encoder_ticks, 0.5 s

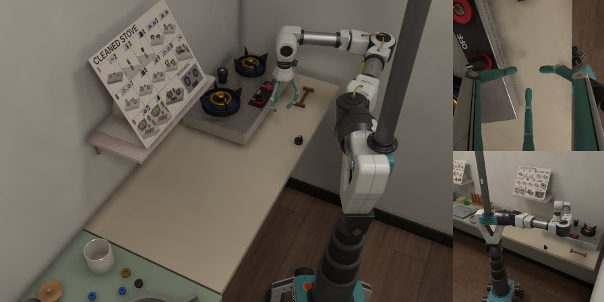R joints 85 119 -81 115 -87 91 64, 231 -551 125, 1 -1 -100, -39 92 -1, 54, tips 0 -33 199, 29 16 200, -29 17 199. Torso joints 372. Base. Camera 409 1045 1434, 2 -71 -70, -100 -3 0
3017,3400,1130,3360,1063,3089,2772,54,0,-33,199,29,16,200,-29,17,199,372,0,0,2048

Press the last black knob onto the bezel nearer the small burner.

3017,3536,1018,3586,1005,2997,2866,54,0,-33,199,29,16,200,-29,17,199,373,0,0,2048
